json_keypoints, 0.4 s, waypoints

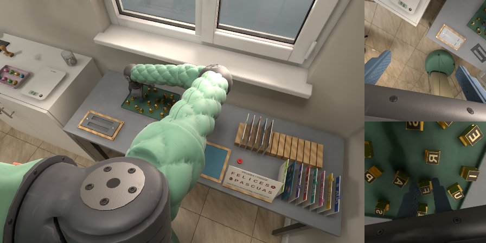R 785 -10 788, -1 0 -100, -100 -8 1, 24. L 678 426 1415, 0 0 -100, 0 -100 0, 110. Base. Camera 46 -337 1783, 51 7 -85, 7 -100 -4
{"right": {"points": [785.8, -9.7, 908.1, 806.6, -8.3, 787.9, 763.1, -11.6, 788.3]}, "left": {"points": [678.5, 425.9, 1535.2, 678.3, 360.7, 1415.3, 678.2, 490.7, 1415.1]}, "base": [0.0, 0.0, 0.000]}

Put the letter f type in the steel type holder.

{"right": {"points": [785.6, -9.4, 908.6, 794.8, -8.8, 788.6, 774.9, -10.4, 788.7]}, "left": {"points": [678.0, 425.2, 1535.6, 677.8, 360.1, 1415.7, 677.8, 490.1, 1415.6]}, "base": [0.3, 0.2, 0.000]}
